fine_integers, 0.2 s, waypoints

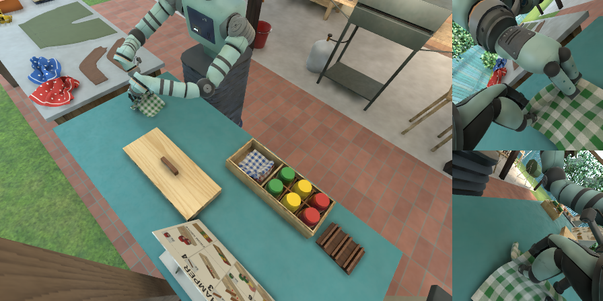R 478 -23 847, 0 -1 -100, -17 99 -1, 0, tips 12 34 103, 17 46 104, 4 46 104. L 558 -13 846, 0 1 -100, -17 99 1, 1, tips 13 -35 103, 18 -47 104, 3 -49 104. Base. Camera 883 836 1646, -44 -33 -83, -68 73 7
47838,-2322,84697,2612,-31301,146,0,1233,3388,10254,1711,4572,10383,383,4614,10389,55809,-1279,84558,2639,-31286,-136,54,1348,-3477,10277,1767,-4702,10406,316,-4878,10403,0,0,0

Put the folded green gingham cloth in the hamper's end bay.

47838,-2322,87197,1086,-31337,37,0,1345,4084,9998,1727,4178,10258,386,4521,10399,55809,-1279,87058,1072,-31319,-94,0,1349,-4145,10059,1736,-4224,10224,329,-4665,10321,4,15,-1
